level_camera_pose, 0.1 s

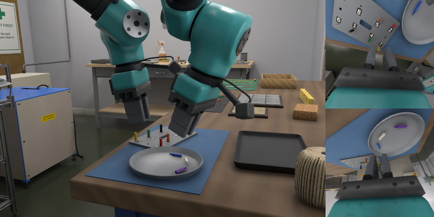R 34 155 528, -36 92 18, -56 -6 -83, 14. L -58 156 624, 16 99 -2, -27 2 -96, 22. Camera 224, 0 22 98, 100 2 0
R509539382464592518444494417014 L486539406516599498473502404022

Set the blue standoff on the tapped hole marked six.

R506544383470594516453500412014 L487537406530595496506494400022
